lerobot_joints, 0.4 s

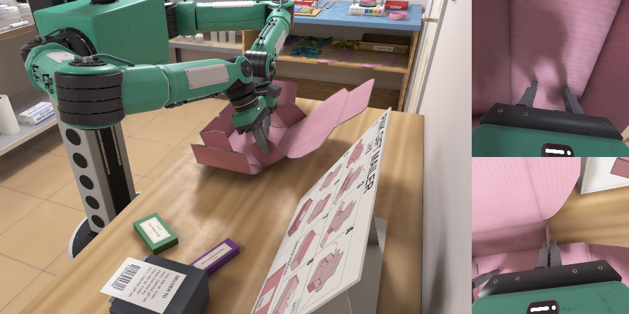R joints 101 35 -105 115 -110 74 -97, 582 -105 67, 40 2 -92, 3 -100 -1, 2. L joints 91 29 -99 113 87 -82 -4, 491 66 15, 0 1 -100, -100 -3 0, 51. Torso joints 514. Base. Camera 858 -883 567, -36 76 -54, 91 41 -3
{"right_j1.pos": 100.6, "right_j2.pos": 34.7, "right_j3.pos": -104.8, "right_j4.pos": 115.1, "right_j5.pos": -109.9, "right_j6.pos": 73.5, "right_j7.pos": -97.1, "right_grip.pos": 2, "left_j1.pos": 90.9, "left_j2.pos": 29.0, "left_j3.pos": -98.8, "left_j4.pos": 112.7, "left_j5.pos": 87.4, "left_j6.pos": -82.3, "left_j7.pos": -4.3, "left_grip.pos": 47, "t1.pos": 514.4, "forward.pos": 0.0, "left.pos": 0.0, "turn_left.pos": 0.0}

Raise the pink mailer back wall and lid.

{"right_j1.pos": 100.3, "right_j2.pos": 34.9, "right_j3.pos": -105.0, "right_j4.pos": 117.4, "right_j5.pos": -109.9, "right_j6.pos": 74.4, "right_j7.pos": -95.2, "right_grip.pos": 3, "left_j1.pos": 90.3, "left_j2.pos": 28.9, "left_j3.pos": -99.1, "left_j4.pos": 112.4, "left_j5.pos": 86.6, "left_j6.pos": -81.8, "left_j7.pos": -4.4, "left_grip.pos": 47, "t1.pos": 513.5, "forward.pos": -0.1, "left.pos": 0.0, "turn_left.pos": 0.0}
